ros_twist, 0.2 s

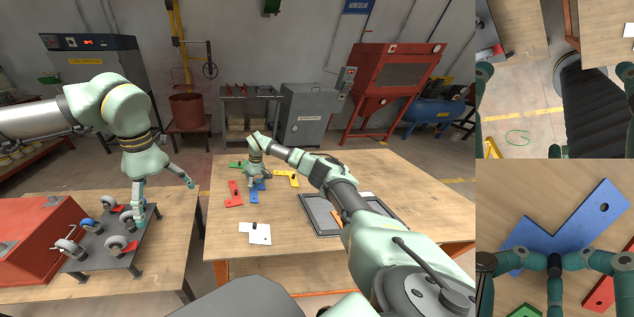R 586 -342 22, 0 0 -100, 29 96 0, 20, tips 0 -18 132, 15 8 133, -16 9 132. L 451 32 262, 0 0 -100, 0 -100 0, 142, tips 0 82 147, 71 -41 147, -71 -41 147. Base. Head -24 35. Camera 107 -38 582, 74 -34 -58, -41 -91 0

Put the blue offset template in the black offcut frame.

right_twist: {linear: {x: -0.001, y: 0.000, z: -0.009}, angular: {x: 0.00, y: 0.00, z: 0.00}}
right_gripper: {position: 0.012}
right_thumb: {thumb_x: 0.000, thumb_y: 0.017, thumb_z: 0.000}
right_index: {index_x: -0.012, index_y: -0.004, index_z: 0.000}
right_middle: {middle_x: 0.012, middle_y: -0.011, middle_z: 0.000}
left_twist: {linear: {x: 0.000, y: 0.000, z: 0.000}, angular: {x: 0.00, y: 0.00, z: 0.00}}
left_gripper: {position: 0.142}
left_thumb: {thumb_x: 0.000, thumb_y: 0.000, thumb_z: 0.000}
left_index: {index_x: 0.000, index_y: 0.000, index_z: 0.000}
left_middle: {middle_x: 0.000, middle_y: 0.000, middle_z: 0.000}
cmd_vel: {linear: {x: 0.000, y: 0.000}, angular: {z: 0.00}}
head: {pan: 0.00, tilt: 0.00}
